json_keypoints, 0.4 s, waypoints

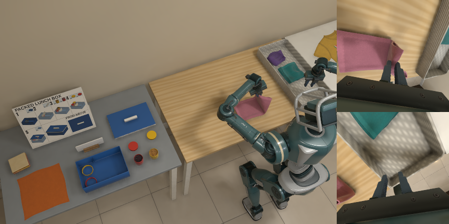R 385 -314 960, 0 0 -100, -40 -92 0, 30. L 460 10 927, -3 -37 -93, -8 -92 37, 11. Base. Camera -409 993 2601, 49 -19 -85, -38 -93 -1
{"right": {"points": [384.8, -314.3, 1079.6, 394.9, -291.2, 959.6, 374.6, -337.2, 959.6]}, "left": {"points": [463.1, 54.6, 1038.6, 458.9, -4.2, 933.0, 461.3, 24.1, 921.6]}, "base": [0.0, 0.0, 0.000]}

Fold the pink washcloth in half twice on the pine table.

{"right": {"points": [385.0, -314.1, 1079.3, 395.0, -291.2, 959.3, 374.8, -337.2, 959.4]}, "left": {"points": [471.5, 166.2, 997.9, 465.4, 88.4, 905.7, 467.1, 110.3, 890.9]}, "base": [0.0, -0.1, 0.000]}
